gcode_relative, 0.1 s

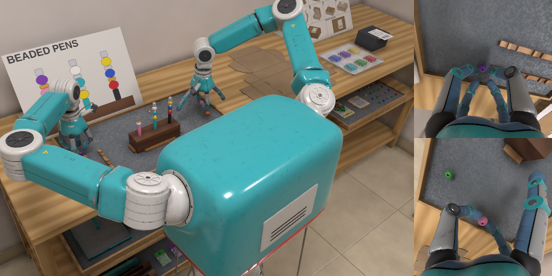R 459 -223 88, -1 0 -100, 97 -26 -1, 12, tips 0 -12 111, 89 0 114, 0 13 111, -87 0 115. L 548 217 56, -1 -1 -100, -55 -84 2, 25, tips 0 19 123, 18 0 124, 0 -19 124, -18 0 123. Base. Camera -418 564 930, 56 -52 -65, -65 -76 6

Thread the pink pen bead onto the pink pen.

T1 G91 G1 X7.1 Y15.1 Z15.1 A-0.1 B0.1 C3.1 S0.0
